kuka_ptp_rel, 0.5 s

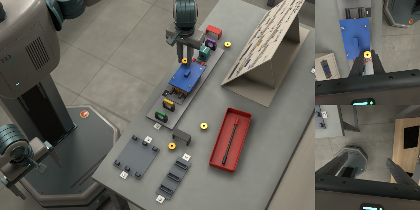R joints 96 50 -80 133 -77 98 -96, 437 -221 1024, 0 0 -100, 0 -100 0, 128. L joints 89 82 -85 126 92 -93 152, 430 445 956, 0 0 -100, -96 -29 0, 23. Torso joints 676. Base. Camera 1054 -259 2198, -39 34 -86, 72 69 -5

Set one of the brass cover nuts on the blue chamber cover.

R: PTP_REL {A1 -0.15, A2 0.03, A3 -0.09, A4 0.10, A5 -0.20, A6 -0.10, A7 0.03}
L: PTP_REL {A1 -2.52, A2 0.08, A3 2.49, A4 -0.05, A5 -0.13, A6 -0.08, A7 -61.57}
L: GRIP(13.4)
SET_torso({t1 1.6})
